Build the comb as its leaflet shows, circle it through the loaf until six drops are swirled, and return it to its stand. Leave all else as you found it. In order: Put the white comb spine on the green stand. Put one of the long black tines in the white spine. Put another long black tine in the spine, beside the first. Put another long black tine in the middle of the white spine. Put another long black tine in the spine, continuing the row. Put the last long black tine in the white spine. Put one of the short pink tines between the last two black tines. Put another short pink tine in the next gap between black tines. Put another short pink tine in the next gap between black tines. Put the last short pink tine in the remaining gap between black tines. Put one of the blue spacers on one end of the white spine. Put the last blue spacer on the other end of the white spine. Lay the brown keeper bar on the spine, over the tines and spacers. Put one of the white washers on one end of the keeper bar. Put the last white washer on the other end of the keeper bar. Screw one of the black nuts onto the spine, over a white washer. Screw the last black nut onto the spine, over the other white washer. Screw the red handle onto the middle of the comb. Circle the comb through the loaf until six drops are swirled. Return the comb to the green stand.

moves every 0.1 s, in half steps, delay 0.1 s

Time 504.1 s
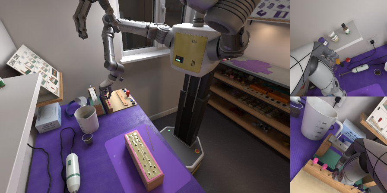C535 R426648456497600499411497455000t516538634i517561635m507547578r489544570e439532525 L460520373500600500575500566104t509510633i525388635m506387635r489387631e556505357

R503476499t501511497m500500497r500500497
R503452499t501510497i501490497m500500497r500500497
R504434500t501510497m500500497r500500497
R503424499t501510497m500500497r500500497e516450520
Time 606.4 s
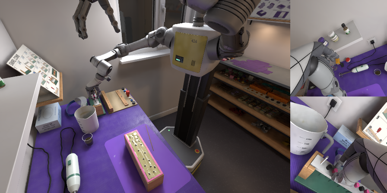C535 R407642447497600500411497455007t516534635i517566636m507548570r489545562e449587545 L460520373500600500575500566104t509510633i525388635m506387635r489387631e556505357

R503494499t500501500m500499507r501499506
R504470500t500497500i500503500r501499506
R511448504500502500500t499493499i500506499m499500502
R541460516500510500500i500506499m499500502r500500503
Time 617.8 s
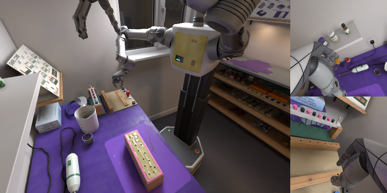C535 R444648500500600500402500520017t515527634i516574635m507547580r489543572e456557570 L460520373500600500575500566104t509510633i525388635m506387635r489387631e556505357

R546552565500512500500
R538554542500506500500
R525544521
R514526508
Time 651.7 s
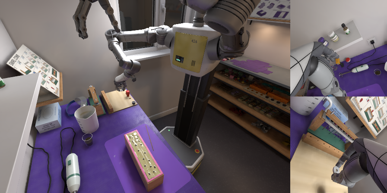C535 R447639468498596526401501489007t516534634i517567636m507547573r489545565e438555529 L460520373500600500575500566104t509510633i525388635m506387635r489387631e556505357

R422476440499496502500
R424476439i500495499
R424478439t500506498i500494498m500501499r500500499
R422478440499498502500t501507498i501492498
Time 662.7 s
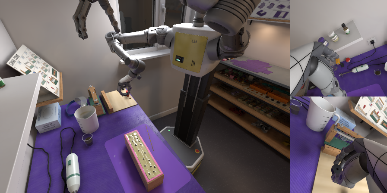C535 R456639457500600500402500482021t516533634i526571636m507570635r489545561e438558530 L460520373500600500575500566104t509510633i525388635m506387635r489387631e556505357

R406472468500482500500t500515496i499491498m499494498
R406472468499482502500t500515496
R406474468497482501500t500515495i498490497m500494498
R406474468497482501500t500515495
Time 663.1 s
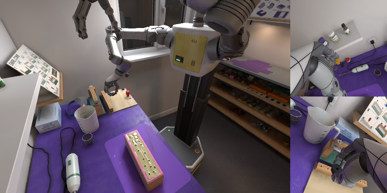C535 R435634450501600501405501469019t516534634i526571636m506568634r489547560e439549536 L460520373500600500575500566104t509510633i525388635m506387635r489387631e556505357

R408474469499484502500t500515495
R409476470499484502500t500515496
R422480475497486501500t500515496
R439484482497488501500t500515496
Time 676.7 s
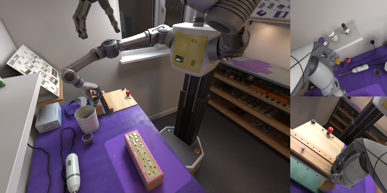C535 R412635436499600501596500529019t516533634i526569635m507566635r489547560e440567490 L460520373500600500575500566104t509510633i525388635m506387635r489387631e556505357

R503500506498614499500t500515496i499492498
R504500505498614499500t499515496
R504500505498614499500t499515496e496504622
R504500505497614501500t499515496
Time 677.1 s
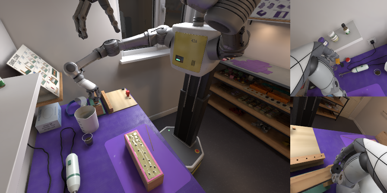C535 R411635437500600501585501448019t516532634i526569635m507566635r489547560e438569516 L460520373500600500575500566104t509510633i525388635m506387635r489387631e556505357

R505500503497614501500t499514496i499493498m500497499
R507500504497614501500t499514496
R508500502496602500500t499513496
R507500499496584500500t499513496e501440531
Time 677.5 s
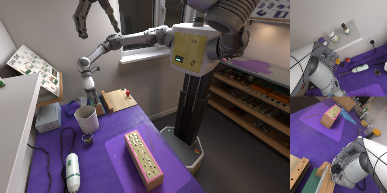C535 R411635437500600502517502402019t516533634i526569635m507567635r489547560e440562537 L460520373500600500575500566104t509510633i525388635m506387635r489387631e556505357

R507500499497574501500t499513496e495412497 Le494502503
R507500499497556501500t499515495e494414478 Le494500503
R507498499498528499500t499516495i498492498m500496499
R506498501500508500500t499516495
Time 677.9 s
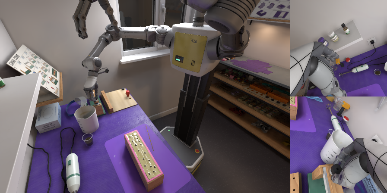C535 R412635437500600500471500404019t516533634i526569635m507567635r489547560e439545535 L460520373500600500575500566104t509510633i525388635m506387635r489387631e556505357

Rt499516495
Rt499516495
Rt499509498i499495499m500497499
Rt500501500i500499500m500499500
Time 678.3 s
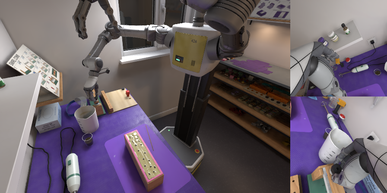C535 R412635437500600500469500405019t516533634i526570635m507567635r489547560e439545535 L460520373500600500575500566104t509510633i525388635m506387635r489387631e556505357

Rt500499500i500500499m500501500
Rt500499500i500501500
Rm500501500
Rt500499500i500501500m500501500
Rt499496500i500504500m500505500
Rt499495500i500505500m500508500r500498505
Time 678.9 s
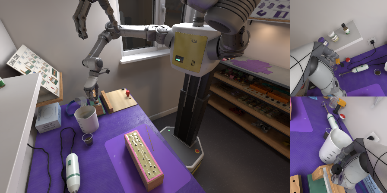C535 R412635437500600500469500405024t515531634i526572635m507569635r489547560e439545535 L460520373500600500575500566104t509510633i525388635m506387635r489387631e556505357

Ri500503500r500497507
Rm500503500r500497507
R503498499500488500500r500499505
R503496499500458500500m500499500r500500504
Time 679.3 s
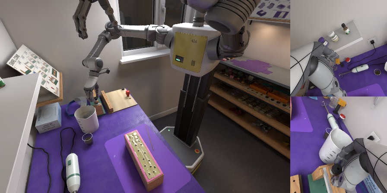C535 R412635437500600500470500404034t515526634i526576635m507577635r489544568e439547536 L460520373500600500575500566104t509510633i525388635m506387635r489387631e556505357

R502494501500436500500
R502496501500424500500
R503498499500406500500
R504498497500394500500
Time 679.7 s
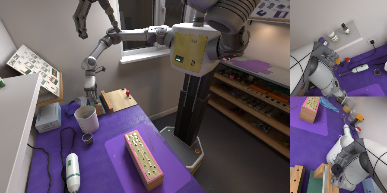C535 R412635438500600501520501402034t515526634i526576635m507576635r489544571e439560533 L460520373500600500575500566104t509510633i525388635m506387635r489387631e556505357

R505498496500388500500
R504498497500386500500
R504496497503388499500
R504496497504388500500
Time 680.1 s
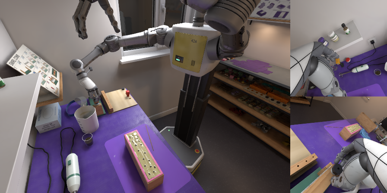C535 R412635437500600498586499450034t515526634i526576635m507576635r489544571e438566510 L460520373500600500575500566104t509510633i525388635m506387635r489387631e556505357

R505494498503388502500
R505494498503388502500
R504494500505388503500
R506494501504388505500
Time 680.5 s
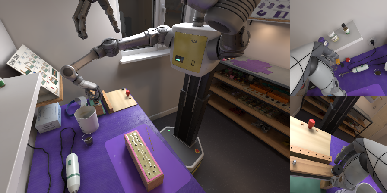C535 R412635437501600498595499531034t515526634i526576635m507576635r489544571e441564487 L460520373500600500575500566104t509510633i525388635m506387635r489387631e556505357

R504494500504388505500
R503494502504388505500
R503494502503388504500
R503496504503386504500
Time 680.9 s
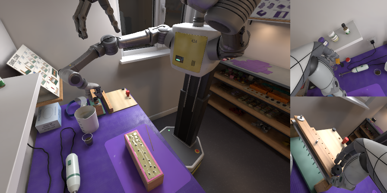C535 R412635437501600499540501592034t515526634i526576635m507576635r489544571e441554483 L460520373500600500575500566104t509510633i525388635m506387635r489387631e556504357

R502496501503386504500
R502494501501388503500
R502494501502390501500
R501496503502388501500
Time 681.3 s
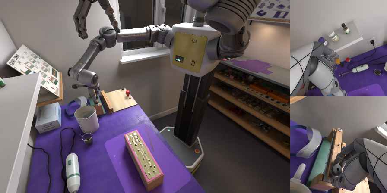C535 R412635437501600500457501590034t515526634i526576635m507576635r489544571e439543489 L460520373500600500575500566104t509510633i525388635m506387635r489387631e556505357

R502496501499388502500
R503496502499390502500
R503496502500390500500
R503496502498388499500
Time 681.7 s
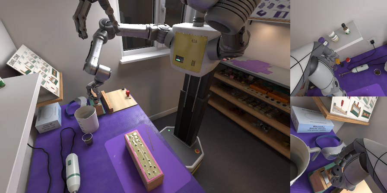C535 R412635437500600501404500528034t515526634i526576635m507576635r489544571e438535504 L460520373500600500575500566104t509510633i525388635m506387635r489387631e556505357

R502496501497388501500
R502496501497406501500t500502500i500497500m500497500
R502496501497450501500t501504500i500495500m500495500
Ri500495500m500495500
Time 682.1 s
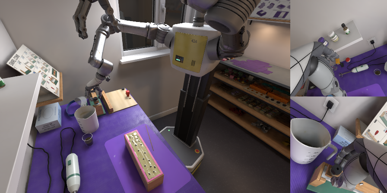C535 R412635438500600501410500457031t515527634i526574636m507574635r489544571e438532519 L460520373500600500575500566104t509510633i525388635m506387635r489387631e556505357

Rt501504500i500495500m500495500
R503496499t501503500i500495500m500496500
Rt501503500i500499500
R503498502498500499500t500504499i499497499m500499499
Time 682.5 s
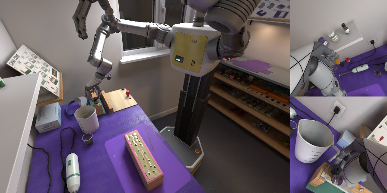C535 R412635437500600500411500455022t515530634i526570636m507568635r489544571e438532519 L460520372500600500575500566104t509510633i525388635m506387635r489387631e556505357

Rt501510497i499494498m500496498r500500497
Rt501513496i499491497m500494497
Rt501512497r500500497
R503498499500518500500t500511498m500495499r500500497
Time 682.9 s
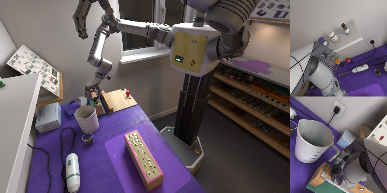C535 R412635438500600500411500455020t516532634i526569635m507567634r489544568e438532520 L460520373500600500575500566104t509510633i525388635m506387635r489387631e556505357

R504498500500560500500t500510497i498493498r500500497
R505500498500596500500t501512497i498493498r500500497e495520415
R504500497502612501500t501513496i498492498m499495498r500501497
R504500497503614499500t501515496i499491498m499494498r500501497
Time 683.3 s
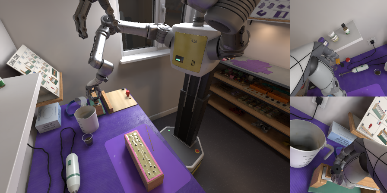C535 R412635438500600499400501503020t516532634i526569635m507567635r489544565e438535506 L460520373500600500575500566104t509510633i525388635m506387635r489387631e556505357

R504500497503614499500t501516495i499490497r500501497
R503500499502614501500t501516495
R504500500502612501500t501515496r500501498
R504500500503612499500t501515496i498491498
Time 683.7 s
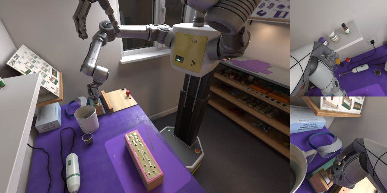C535 R412635437500600499437501578019t516532634i526568635m506566635r489545561e439544491 L460520373500600500575500566104t509510633i525388635m506387635r489387631e556505357

R503500499503612499500t501515496i498492498r500501499
R503500499500612500500t501515496m500496498
R502500501500612500500t500514496
R502500501500612500500t500513496
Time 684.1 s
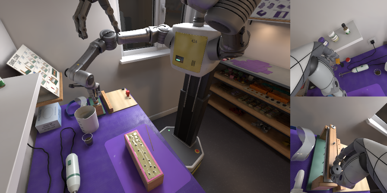C535 R412635437500600500516500599019t516532634i526569636m506566635r489546560e441555482 L460520373500600500575500566104t509510633i525388635m506387635r489387631e556505357

R503500502500614500500t500512497i498492498m500497499
R503500504500614500500t500512497
R503500504500612500500t500513497
R503500504499612502500t500513496
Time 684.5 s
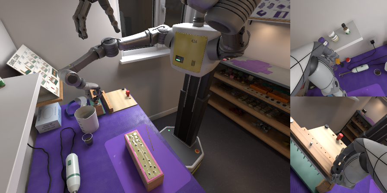C535 R412635437500600501584500554019t515532634i525569636m506566635r489546560e441565485 L460520373500600500575500566104t509510633i525388635m506387635r489387631e556505357

R504500505497614501500t500512497
R503502506497614501500t500512497i499493498
R502500505498614499500t500512497
R503500504498614499500t500512497e497504623
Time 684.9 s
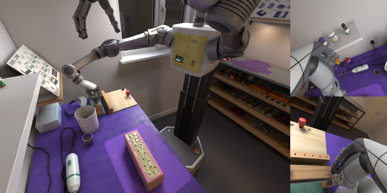C535 R412635437499600501596501473019t515532634i526568636m506566635r489546560e438569507 L460520373500600500575500566104t509510633i525388635m506387635r489387631e556505357

R503500504497614501500t500512497
R504500505496614500500t500512497
R504500505496612500500t499512497
R505500503497606501500t499512497
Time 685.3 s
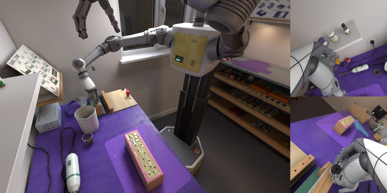C535 R412635437500600502543502410019t515532634i526569636m506566635r489546560e439564532 L460520373500600500575500566104t509510633i525388635m506387635r489387631e556505357

R506500501497590501500t499512497
R507500499497578501500t499512497e499424511
R507500499497564501500t499512497m501497499e493406480 Le496500503
R506500501497538501500t499512497
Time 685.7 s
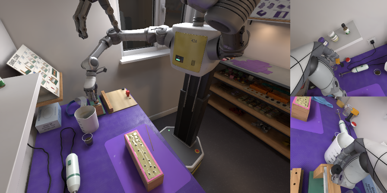C535 R412635437500600501480501402020t515532634i526568636m506566635r489546560e439547536 L460520373500600500575500566104t509510633i525388635m506387635r489387631e556504357

Rt499512497
Rt499512497
Rt499512497
R504498500t499512497
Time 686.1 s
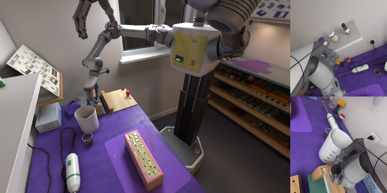C535 R412635437500600500469500405020t515532634i526569636m507567635r489546560e439545535 L460520373500600500575500566104t509510633i525388635m506387635r489387631e556504357

Rt499511497
R504498500t499511497
Rt499511497
Rt499511497
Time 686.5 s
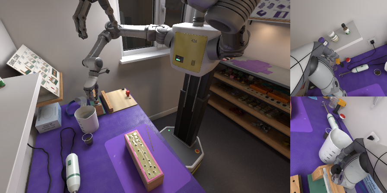C535 R412635437500600500469500405021t515531634i526569636m507567635r489546560e439545535 L460520373500600500575500566104t509510633i525388635m506387635r489387631e557504357

Rt499511497
Rt499511497
Rt499511497
Rt499510497i499493498m500497499
Rt499505499i500497499m500499500
Rt500499500i500501500m500501500
hold
Rt500499500m500501500
Rt500499500i500501500m500501500
Rt500498500i500502500m500502500
Rt499495500i499507500m500507500r500499502
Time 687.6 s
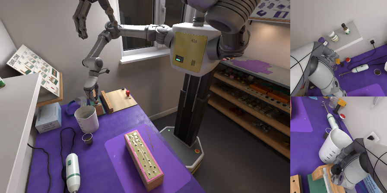C535 R412635437500600500469500405024t515530634i526571636m507569635r489546560e439545535 L460520373500600500575500566104t509510633i525388635m506387635r489387631e557504357

Ri500505500m500507500r500499505
Rt500498500r500497507
Rm500501500r500498507
R503496499500478500500i500499500r500499506
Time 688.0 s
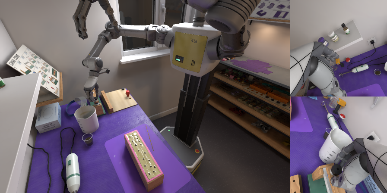C535 R412635437500600500469500405034t514526634i526576636m507576635r489544566e439545535 L460520373500600500575500566104t509510633i525388635m506387635r489387631e557504357

R503496499500448500500
R503498502500430500500
R503500499500414500500r500500501
R504500497500398500500
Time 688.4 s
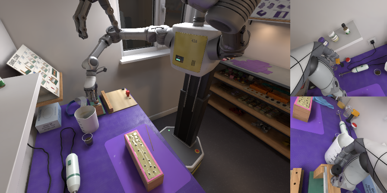C535 R412635438500600501509501400033t515526634i526575636m507576635r489544571e439558535 L460520373500600500575500566104t509510633i525388635m506387635r489387631e557504357

R504498497498390499500
R505496496498388499500
R505496496500388500500
R505496498502388501500
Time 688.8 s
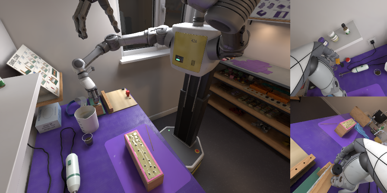C535 R412635437500600498579499439033t515526634i526575636m507576635r489543571e438566514 L460520373500600500575500566104t509510633i525388635m506387635r489387631e557504357

R505496498503388502500
R505496498505388503500
R505494498505388503500
R505494498503386502500
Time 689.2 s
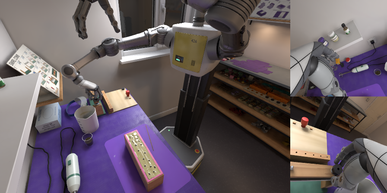C535 R412635437500600498598500519033t515526634i526575636m507576635r489543571e440564489 L460520373500600500575500566104t509510633i525388635m506387635r489387631e557504357

R504494500505388503500
R506494501505388503500
R505494503503388504500
R503496502503388504500
